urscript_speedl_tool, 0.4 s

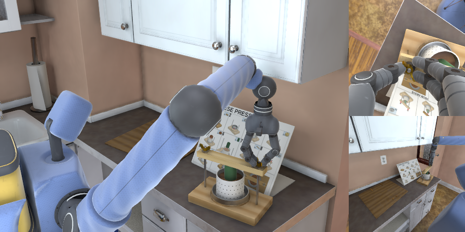R 275 686 1220, 0 100 0, -92 0 39, 11, tips 0 -13 177, 15 19 178, -15 22 179. Base. Camera 1826, -1 39 92, 100 3 0

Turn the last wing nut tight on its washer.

speedl(in_tool([0.003, 0.010, 0.000, 0.00, 0.01, 1.51]), a=5)
rq_move(255)
set_thumb([0.000, 0.024, -0.013])
set_index([0.000, 0.000, 0.000])
set_middle([0.000, -0.012, -0.006])
set_base([0.000, 0.000, 0.000])
